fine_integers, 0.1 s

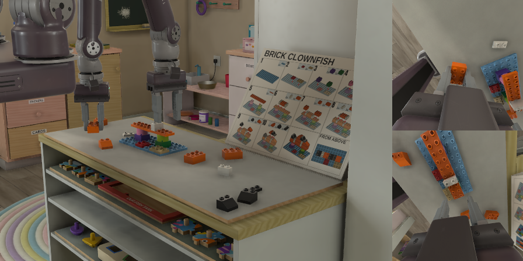R 444 -74 107, 0 1 -100, 98 -17 0, 46. L 329 126 62, 0 0 -100, 82 -57 0, 31. Base. Camera -455 -1345 472, 60 76 -25, 79 -62 -1
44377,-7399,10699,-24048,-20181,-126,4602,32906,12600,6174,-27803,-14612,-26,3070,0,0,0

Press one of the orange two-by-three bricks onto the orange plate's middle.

44340,-14010,11226,-26684,-16514,12,4602,36911,8400,9307,-25889,-17775,-14,6,11,0,3
